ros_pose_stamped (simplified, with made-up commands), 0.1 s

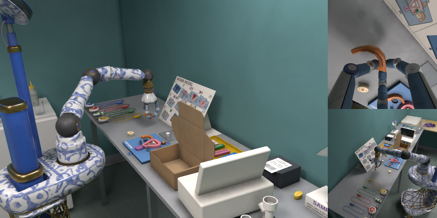R 617 75 967, 1 1 -100, -3 -100 -1, 15, tips 0 -15 146, 14 8 146, -12 8 146. Base. Camera -518 -1344 1657, 62 71 -34, 74 -67 -5
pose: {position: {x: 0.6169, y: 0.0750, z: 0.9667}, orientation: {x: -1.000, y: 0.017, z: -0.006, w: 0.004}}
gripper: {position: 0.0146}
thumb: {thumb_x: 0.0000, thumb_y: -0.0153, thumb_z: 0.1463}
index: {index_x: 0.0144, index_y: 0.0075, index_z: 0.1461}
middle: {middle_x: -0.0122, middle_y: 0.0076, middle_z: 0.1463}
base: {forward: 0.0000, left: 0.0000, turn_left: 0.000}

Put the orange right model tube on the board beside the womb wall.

pose: {position: {x: 0.5872, y: 0.0289, z: 0.9669}, orientation: {x: -0.999, y: 0.047, z: -0.001, w: 0.002}}
gripper: {position: 0.0001}
thumb: {thumb_x: 0.0000, thumb_y: -0.0076, thumb_z: 0.1430}
index: {index_x: 0.0033, index_y: 0.0024, index_z: 0.1409}
middle: {middle_x: -0.0033, middle_y: 0.0016, middle_z: 0.1414}
base: {forward: 0.0000, left: -0.0001, turn_left: 0.000}
